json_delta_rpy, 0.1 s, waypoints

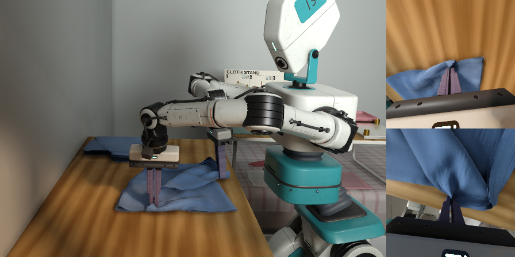R 275 -102 797, -13 -1 -99, 11 -99 0, 6. L 521 153 803, -2 -21 -98, 99 -12 0, 3. Base. Camera 607 1384 1288, -15 -96 -22, -99 14 4

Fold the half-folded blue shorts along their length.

{"right": {"position": {"x": -0.9, "y": -3.6, "z": -3.5}, "rotation": {"roll": 0.0, "pitch": -0.1, "yaw": 0.2}, "grip": 0.03}, "left": {"position": {"x": -0.1, "y": -0.1, "z": -0.4}, "rotation": {"roll": -0.4, "pitch": -0.1, "yaw": 0.5}, "grip": 0.05}}
